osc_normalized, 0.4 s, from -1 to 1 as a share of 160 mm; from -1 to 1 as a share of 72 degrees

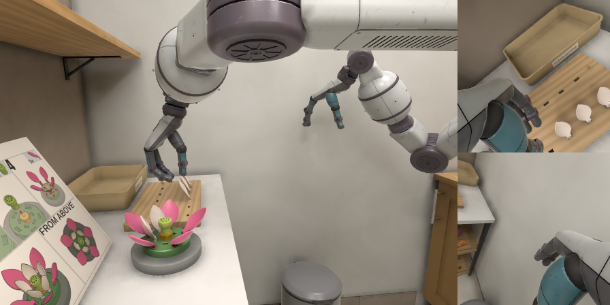R 684 -113 1022, 0 0 -100, 100 0 0, 119, tips 21 -14 152, 30 130 154, 6 130 155. L 810 460 922, -22 -25 -94, -63 -70 33, 20, tips 21 -38 153, 34 -78 154, 9 -78 154. Base. Camera 110 858 1151, 74 -64 -21, -66 -75 -2

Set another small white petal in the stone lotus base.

[0.000, 0.000, 0.000, 0.000, 0.000, 0.000, -1.00, 0.000, 0.000, 0.000, 0.000, 0.000, 0.000, 0.000, 0.000, 0.000, 0.159, -0.172, -0.058, -0.012, 0.009, 0.070, 0.67, 0.000, 0.000, 0.000, 0.000, 0.000, 0.000, 0.000, 0.000, 0.000, 0.000, 0.000, 0.000]
